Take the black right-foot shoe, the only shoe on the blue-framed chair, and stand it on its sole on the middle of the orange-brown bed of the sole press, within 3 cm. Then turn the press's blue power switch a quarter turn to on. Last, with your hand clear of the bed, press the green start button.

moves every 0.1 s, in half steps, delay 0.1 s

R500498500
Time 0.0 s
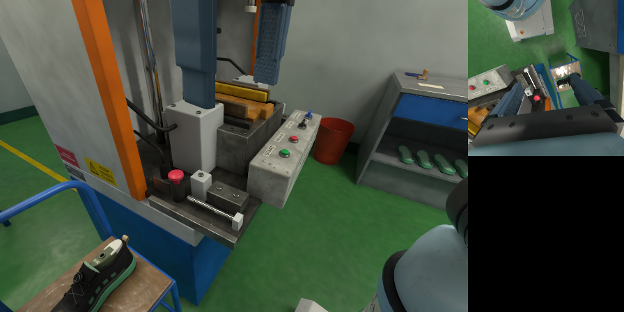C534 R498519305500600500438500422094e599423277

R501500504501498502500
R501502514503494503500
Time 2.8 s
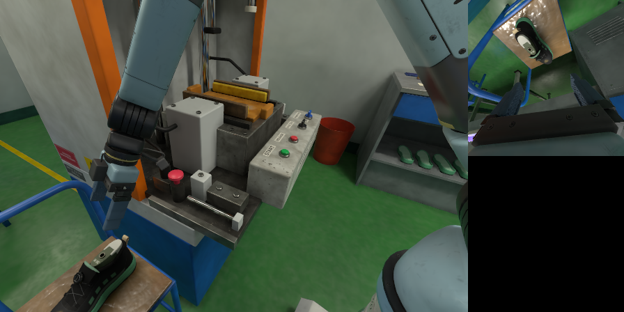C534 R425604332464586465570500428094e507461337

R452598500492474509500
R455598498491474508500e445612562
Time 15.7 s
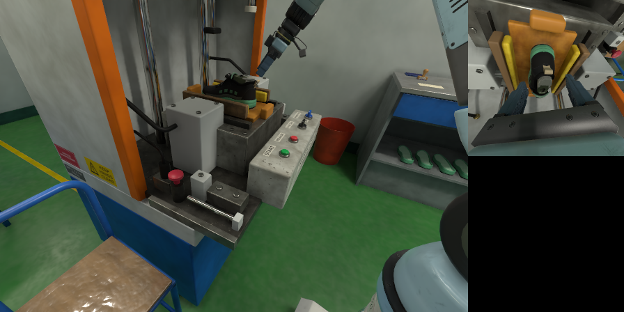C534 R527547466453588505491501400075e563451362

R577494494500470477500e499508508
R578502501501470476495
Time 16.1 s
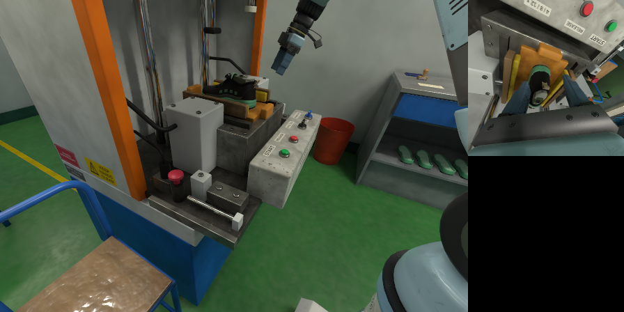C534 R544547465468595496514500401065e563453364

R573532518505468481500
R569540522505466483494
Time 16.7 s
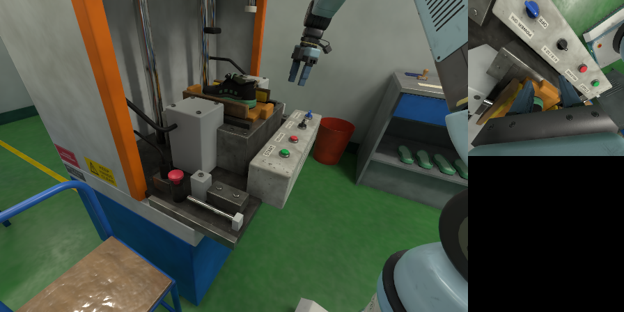C534 R565561472487599492549500413048e568461375

R559558529508464491500
R559562529507464492495
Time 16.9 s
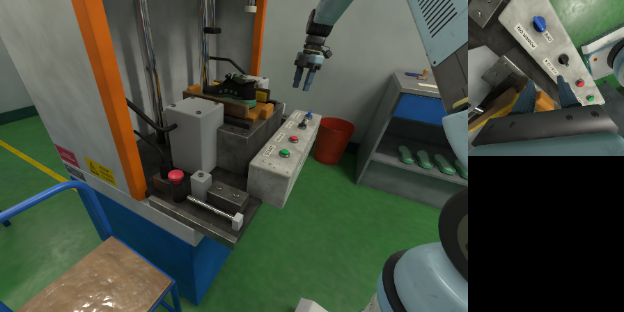C534 R572567475492599493561500420042e570465378

R555560527507466492500
R550558527508470494500e515536529
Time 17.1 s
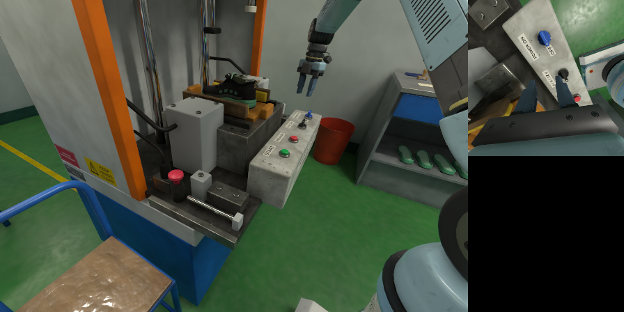C534 R578574478495600495571500429037e573469382

R538546521506476495500
R526532513503484497500
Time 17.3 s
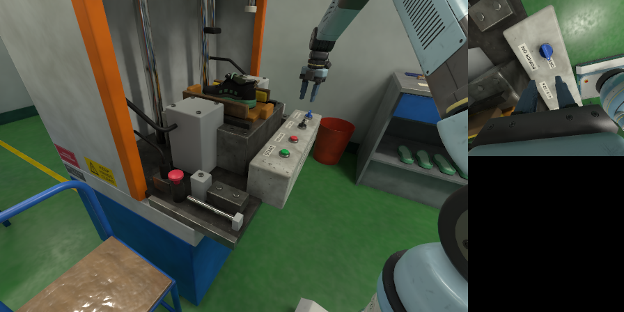C534 R583580481497600497578500437037e574472384

R513514507502492499500
hold
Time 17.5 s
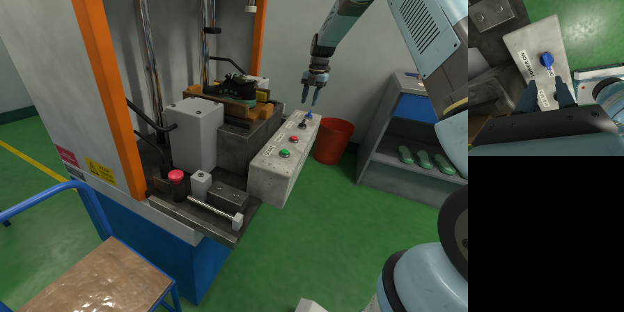C534 R585583482498600497581500441037e575474385

hold
hold
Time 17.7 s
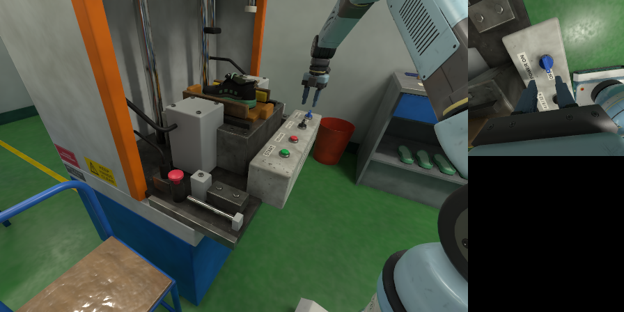C534 R585584482499600497581500441037e575474386

R505500503503496500497
R511506507503492500493
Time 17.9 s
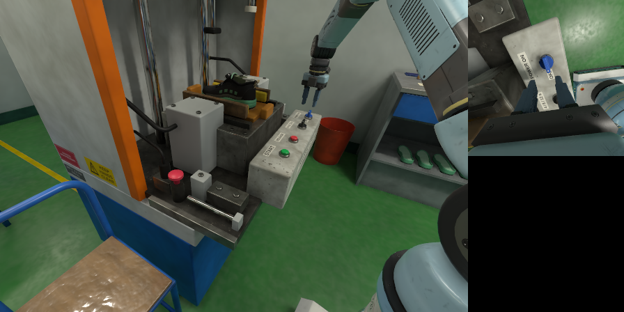C534 R585584483499600498582500442037e575474386

R520518512502488499500
R522530518503484497497
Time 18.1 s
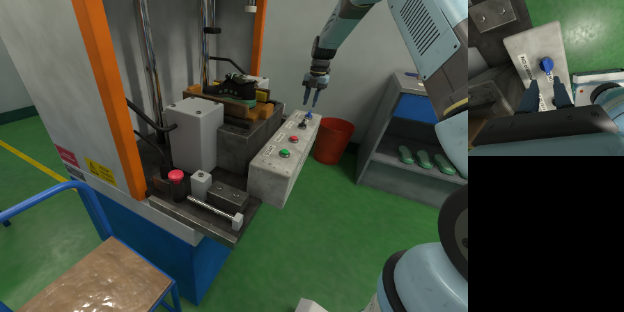C534 R587586484499600498584500446030e576475387

R521538516503486497500
R512538508502492499500
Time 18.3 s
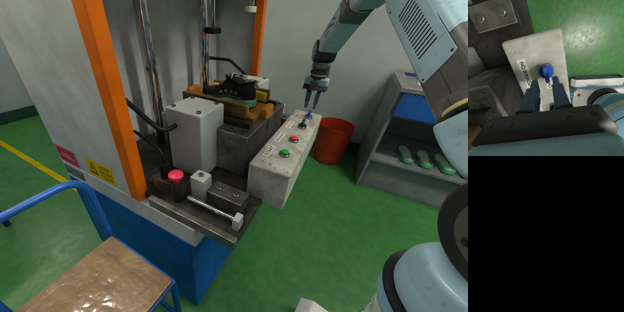C534 R589590486500600500587500450027e578478389

R505534503500496500500
R503522500
